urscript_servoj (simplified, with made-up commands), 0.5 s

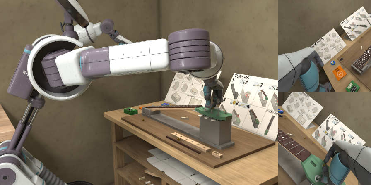R joints 132 51 -111 110 69 -49 44, 758 -160 172, -1 -2 -100, 91 41 -2, 4, tips 24 40 133, 27 76 136, 9 54 88. L joints 115 97 -68 121 85 -73 26, 561 517 352, 1 0 -100, -100 0 -1, 42, tips 22 -16 147, 21 -101 148, 9 -55 93. Torso joints 426. Base. Camera -19 -1274 566, 33 92 -23, 94 -35 -4
right: servoj([2.3006, 0.8910, -1.9414, 1.9156, 1.2003, -0.8552, 0.7733])
right: rq_move(246)
right: set_thumb([0.024, 0.040, 0.133])
right: set_index([0.027, 0.076, 0.136])
right: set_middle([0.009, 0.054, 0.088])
left: servoj([2.0131, 1.6941, -1.1791, 2.1155, 1.4805, -1.2669, 0.4545])
left: rq_move(166)
left: set_thumb([0.022, -0.016, 0.147])
left: set_index([0.021, -0.101, 0.148])
left: set_middle([0.009, -0.055, 0.093])
set_torso([0.426])
set_base([0.000, 0.000, 0.0000])

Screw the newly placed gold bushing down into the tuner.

right: servoj([2.1600, 0.9033, -1.7695, 1.7372, 1.7862, -0.8202, -0.2908])
right: rq_move(255)
right: set_thumb([0.024, 0.046, 0.133])
right: set_index([0.027, 0.070, 0.136])
right: set_middle([0.009, 0.054, 0.092])
left: servoj([2.0128, 1.6927, -1.1790, 2.1153, 1.4793, -1.2684, 0.4553])
left: set_thumb([0.021, -0.016, 0.147])
left: set_middle([0.009, -0.055, 0.092])
set_base([0.000, 0.000, -0.0003])
